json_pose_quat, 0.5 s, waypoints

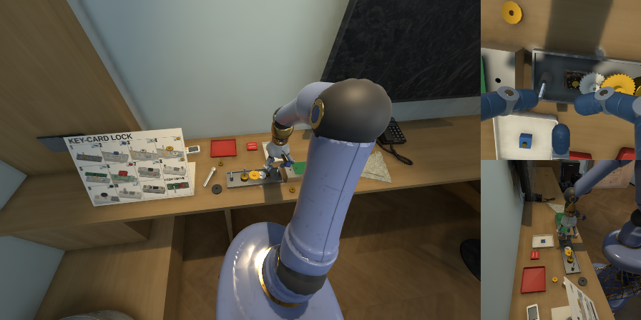R 451 -62 99, -1 -2 -100, 40 92 -2, 35, tips 0 -32 135, 19 11 133, -19 11 133. Camera 15 142 701, 62 -8 -78, -12 -99 0
{"arm": {"position": [0.451, -0.062, 0.099], "rotation": [0.002, -0.203, -0.979, 0.009], "gripper": 0.035, "thumb": [0.000, -0.032, 0.135], "index": [0.019, 0.011, 0.133], "middle": [-0.019, 0.011, 0.133]}}

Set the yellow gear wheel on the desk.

{"arm": {"position": [0.450, 0.009, 0.084], "rotation": [0.004, -0.203, -0.979, 0.007], "gripper": 0.024, "thumb": [0.000, -0.022, 0.133], "index": [0.016, 0.009, 0.133], "middle": [-0.016, 0.010, 0.133]}}
